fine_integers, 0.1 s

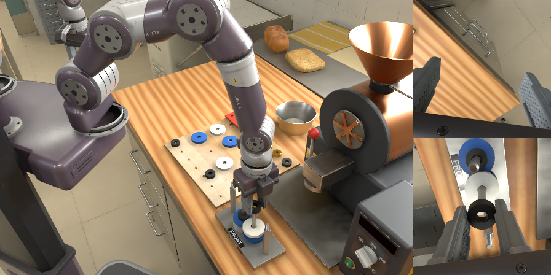R 129 -549 154, 0 1 -100, 81 -58 -1, 32. L 335 100 316, 0 0 -100, 0 100 0, 94. Base. Camera -425 -744 847, 68 38 -63, 44 -89 -7
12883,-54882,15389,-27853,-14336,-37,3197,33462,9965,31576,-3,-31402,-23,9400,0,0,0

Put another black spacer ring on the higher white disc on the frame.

12928,-54891,14285,-27867,-14337,-23,1,33466,9972,31571,-1,-31405,-6,9400,0,2,2
